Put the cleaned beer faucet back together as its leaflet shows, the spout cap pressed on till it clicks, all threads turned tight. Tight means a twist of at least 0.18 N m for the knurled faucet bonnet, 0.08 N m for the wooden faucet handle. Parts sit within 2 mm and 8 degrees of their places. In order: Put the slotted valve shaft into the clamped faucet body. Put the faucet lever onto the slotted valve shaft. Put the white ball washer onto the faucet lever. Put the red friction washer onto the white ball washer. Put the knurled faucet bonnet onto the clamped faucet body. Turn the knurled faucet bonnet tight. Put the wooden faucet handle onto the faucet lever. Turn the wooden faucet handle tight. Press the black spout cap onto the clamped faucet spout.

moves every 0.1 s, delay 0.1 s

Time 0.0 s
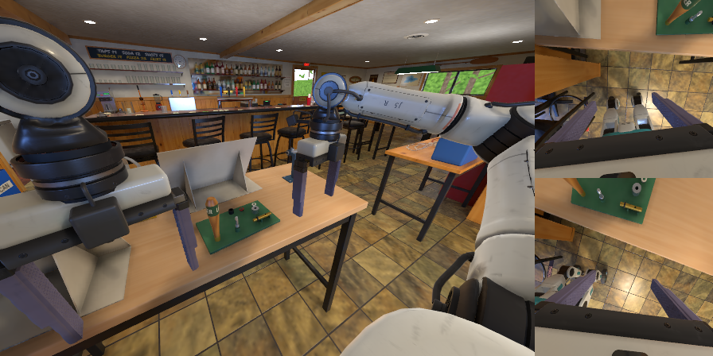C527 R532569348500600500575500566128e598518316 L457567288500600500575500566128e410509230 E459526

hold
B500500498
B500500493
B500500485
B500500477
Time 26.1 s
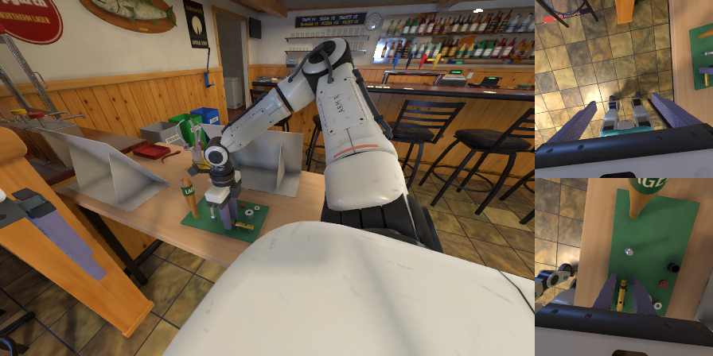C535 R469620353500600500529500596034e530508350 L435564265500600500541500591128e416506193 E434534

Re499500500
R500500500
hold
R500500500500500500493
hold
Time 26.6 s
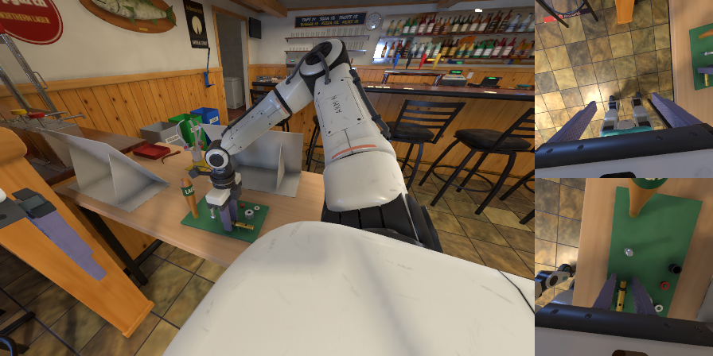C535 R469621353500600501529499596034e529508350 L435564265500600500541500591128e416506193 E434534

hold
hold
R500500500500500500493
hold
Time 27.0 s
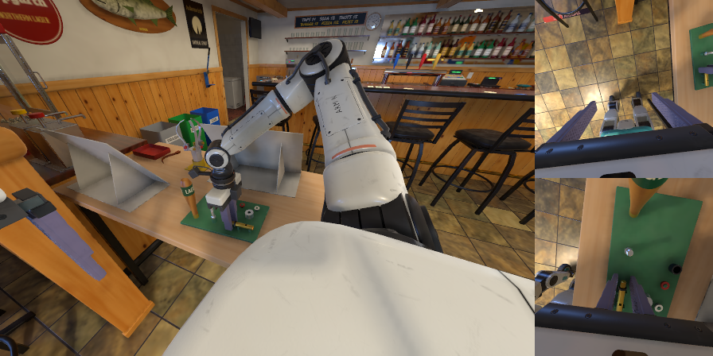C535 R469621353500600501529499596020e529508350 L435564265500600500541500591128e416506193 E434534

R500500500500500500493
hold
R500500500500500500495
hold
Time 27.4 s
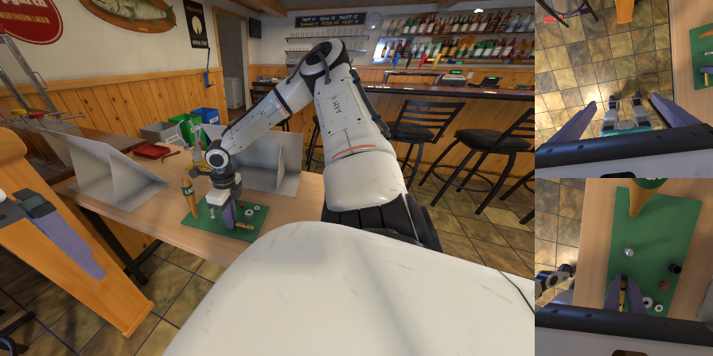C535 R469621353500600501529499596012e529508350 L435564265500600500541500591128e416506193 E434534

hold
hold
R500492500500500500496
R500483500
R502476500
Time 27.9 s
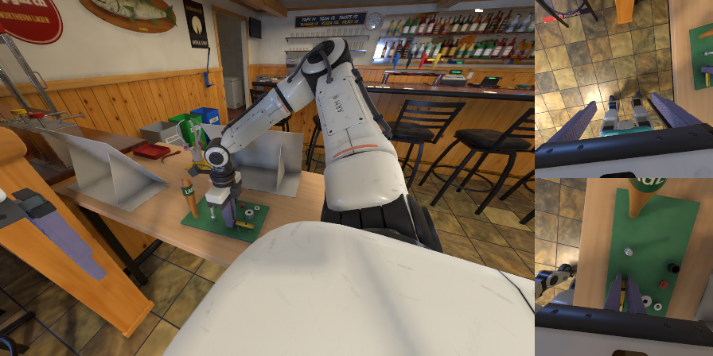C535 R469617353500600501529499596011e531507349 L435564265500600500541500591128e416506193 E434534

R508473502
R520475505e530495494
R533480507e539497492
R542484509e545498488
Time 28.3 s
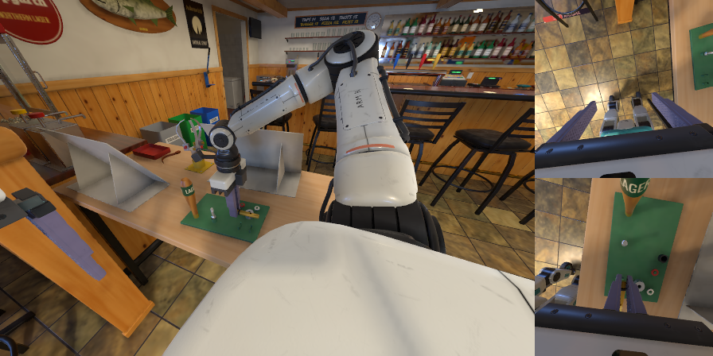C535 R478607355499600501529500596011e545505347 L435564265500600500541500591128e416506193 E434534

R547486511500501499500e543494482
R549487511e538487476
R550486511500501499500e533483472
R550486511e530484470
